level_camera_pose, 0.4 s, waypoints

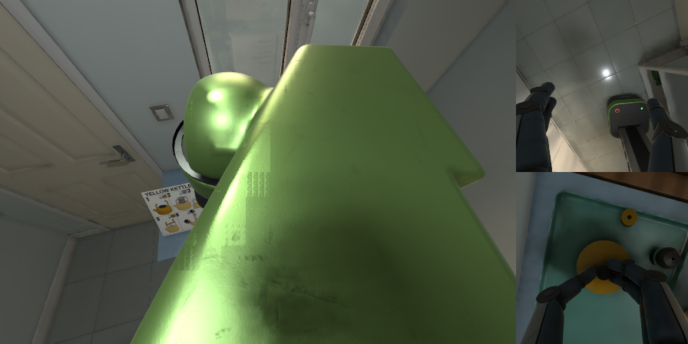R 41 987 710, 22 96 14, 55 0 -83, 14, tips 0 -15 144, 12 16 146, -12 16 146. L -612 822 -285, -10 99 3, 27 0 96, 126, tips 0 75 145, 12 -74 147, -12 -74 147. Base. Head -85 57. Camera 1030, 0 83 55, 100 0 0
R510747428522596514555500417014t500500500i500500500m500500500 L347706179490599503527500596126t500500500i500500500m500500500 B500500500 E500500

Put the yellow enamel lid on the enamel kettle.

R510747428522596514555500417000t500509497i500493498m500492498
